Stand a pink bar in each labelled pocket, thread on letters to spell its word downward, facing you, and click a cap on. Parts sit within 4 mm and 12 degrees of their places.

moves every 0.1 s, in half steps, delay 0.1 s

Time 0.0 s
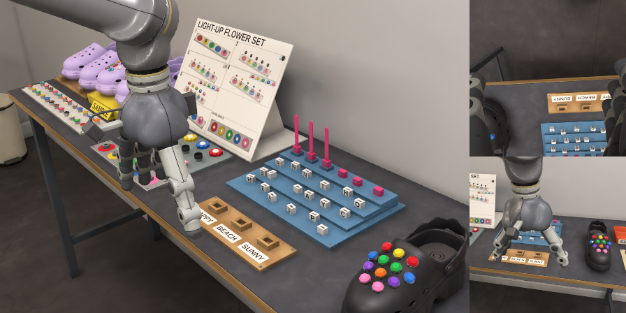C528 R463613437500600500450500587152t500408676i530590678m500590678r470590678e368515443

hold
B501500495
B505500482
B510500464
R502502496 B514499449
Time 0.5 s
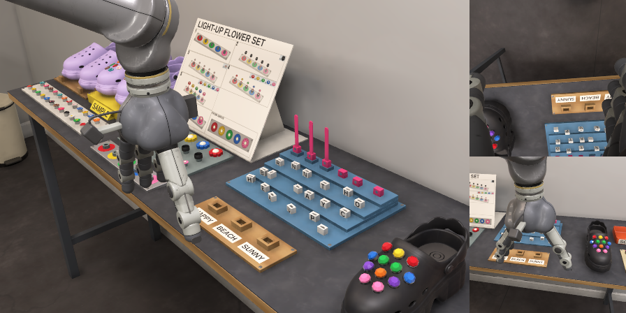C528 R464613433500600500453500588152t500408676i530590678m500590678r470590678e369515442

B516499439
B517499437
R500498500 B516499440
B514499448
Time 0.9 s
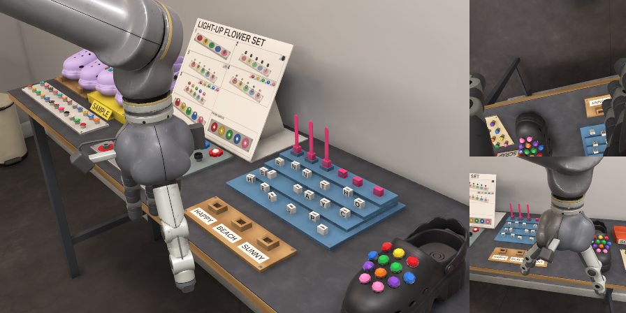C528 R467613408500600500470500595152t500408676i530590678m500590678r470590678e375515436

B510499460
B506500477
R500500504 B505500493
B514500501
